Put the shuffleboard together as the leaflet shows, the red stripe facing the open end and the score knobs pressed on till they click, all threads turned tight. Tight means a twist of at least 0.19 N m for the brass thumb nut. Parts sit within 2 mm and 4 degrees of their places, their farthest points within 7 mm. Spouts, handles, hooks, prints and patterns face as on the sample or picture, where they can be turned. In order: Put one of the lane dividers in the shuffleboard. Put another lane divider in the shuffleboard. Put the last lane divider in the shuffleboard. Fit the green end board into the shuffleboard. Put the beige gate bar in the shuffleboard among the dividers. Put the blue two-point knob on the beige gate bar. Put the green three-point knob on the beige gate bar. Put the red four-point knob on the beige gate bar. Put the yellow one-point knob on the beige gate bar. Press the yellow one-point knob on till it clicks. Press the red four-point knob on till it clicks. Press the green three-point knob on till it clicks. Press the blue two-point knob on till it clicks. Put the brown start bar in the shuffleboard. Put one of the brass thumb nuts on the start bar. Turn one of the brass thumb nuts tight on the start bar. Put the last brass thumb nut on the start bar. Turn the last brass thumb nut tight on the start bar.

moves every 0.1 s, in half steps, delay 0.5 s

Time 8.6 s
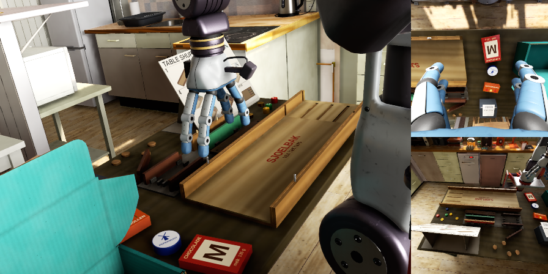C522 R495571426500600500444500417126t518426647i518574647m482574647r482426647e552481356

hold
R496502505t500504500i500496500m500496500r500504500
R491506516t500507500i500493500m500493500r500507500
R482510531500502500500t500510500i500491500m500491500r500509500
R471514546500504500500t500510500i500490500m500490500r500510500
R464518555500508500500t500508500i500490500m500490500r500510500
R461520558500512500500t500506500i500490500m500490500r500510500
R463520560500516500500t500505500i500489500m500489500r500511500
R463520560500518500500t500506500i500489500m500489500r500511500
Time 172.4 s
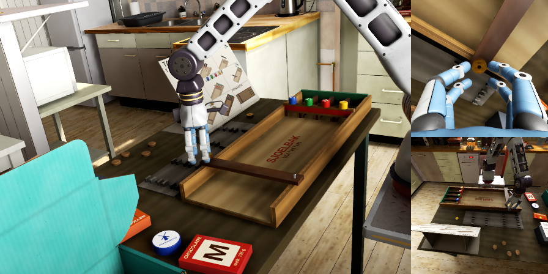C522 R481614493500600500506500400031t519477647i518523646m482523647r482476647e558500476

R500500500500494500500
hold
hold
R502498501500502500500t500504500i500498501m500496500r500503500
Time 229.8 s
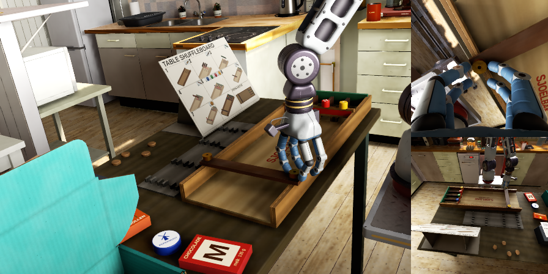C522 R541614460499600500443499582031t518476647i518523647m482523646r482478646e604481462

R482500497500382500500
R483500492500380500500
R486500489500380500500
R488500486500380500500
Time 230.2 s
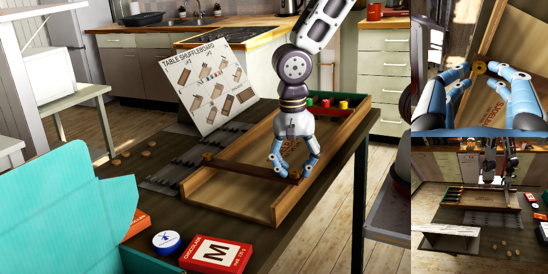C522 R538614462499600500401499513031t518476647i518523647m482523646r482477646e602482463

R491500486500382500500
R494500485500382500500
R498500483500382500500
R502500481500382500500
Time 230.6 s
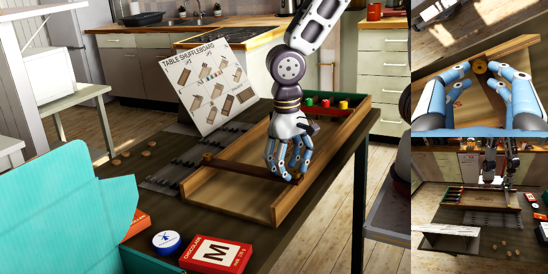C522 R534614461499600500423499436031t518476647i518523647m482523646r482477646e599482463

R504500481500382500500
R509500484500380500500
R512500487500380500500
R510500490500406500500
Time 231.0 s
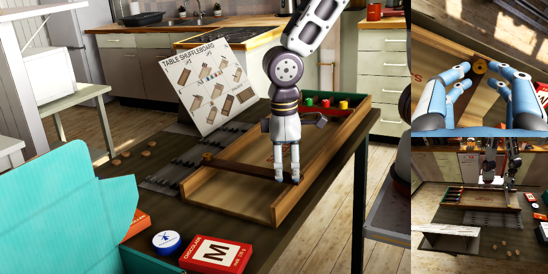C522 R533614458499600500494500400031t518476647i518523647m482523646r482477646e597482462

R505500494500450500500
R501500498
hold
hold
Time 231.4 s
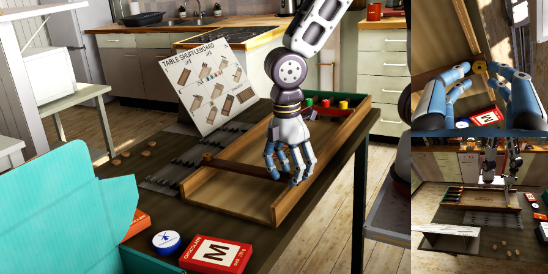C522 R534615455499600500569500428031t518476647i518523647m482523646r482477646e598482461

hold
R500498500
hold
hold
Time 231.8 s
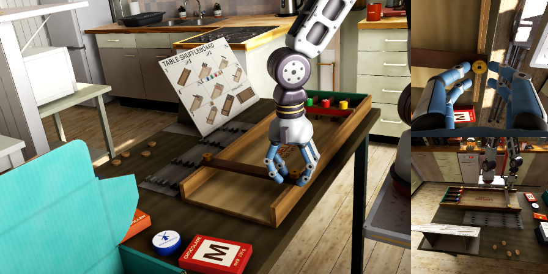C522 R535614454499600500589501454031t518476647i518523647m482523646r482477646e599482461

hold
Rt500503500i500498500m500499500r500501500
Rt500506500i500495500m500495500r500504500
Rt500506500i500495500
Rt500506500i500495500m500495500r500504500
Rt500501499i500499500m500495500r500504500
Rt500500499m500495500r500504500
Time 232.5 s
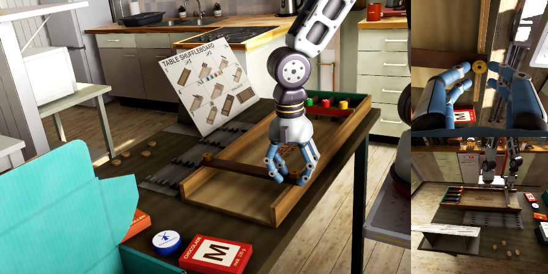C522 R535614454499600500588501453031t518477647i518523647m482523646r482477646e599482461

Rm500495500r500504500
Rm500495500r500504500
Rm500495500r500504500
Rm500495500r500504500
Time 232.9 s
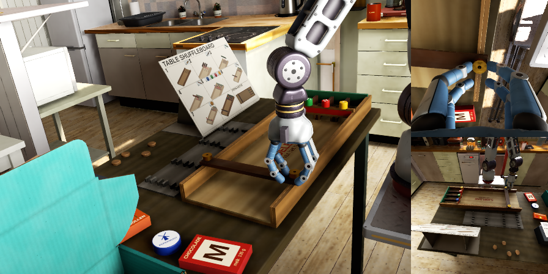C522 R535614454499600500588501453022t518482648i518520647m482518646r482481646e599482461

Rm500495500r500505500
Rm500495500r500505500
Rm500496500r500505500
Rr500505500
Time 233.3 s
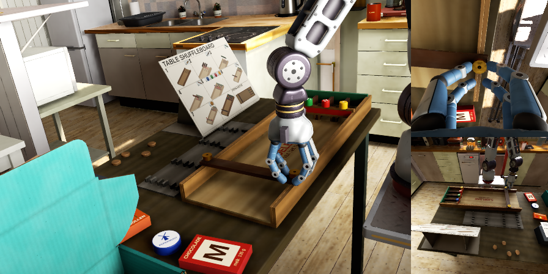C522 R535614454499600500588501453024t518481647i518520647m482512647r482486646e599482461

Ri500497499m500498499r500501499
Rt500514494i500479491m500480489r500519490
Rt500527487i500462479m500465475r500534476
Rt500534480i500454468m500457463r500543465
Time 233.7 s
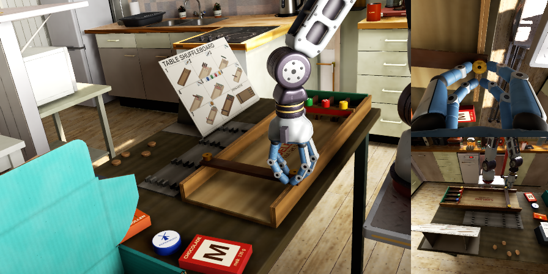C522 R535614454499600500588501453023t518481647i518520647m482506647r482491647e599482461

R497498500500508500500i500454469
R494498505500548500500
R490498510500592500500t500532481
R489498514500618500500
R491498516500624500500
R495498516500624500500
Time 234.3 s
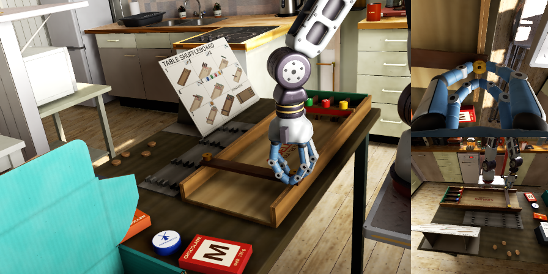C522 R535614454499600500588501453018t518483646i518517646m482503645r482494645e599482461

R498498519500624500500
R504498518500624500500
R507498518501624498500
R511498516501624498500
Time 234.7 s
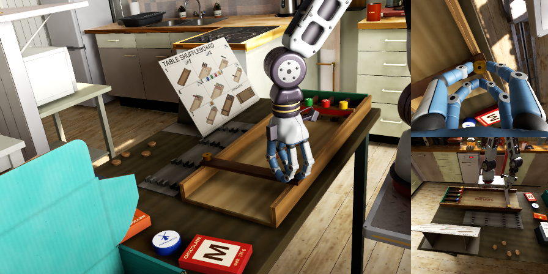C522 R533614456499600500544500410018t518484645i518518646m482503645r482494645e598482461

R515500514500626500500
R517498510500626500500
R518498506500624500500
R519500502500624500500
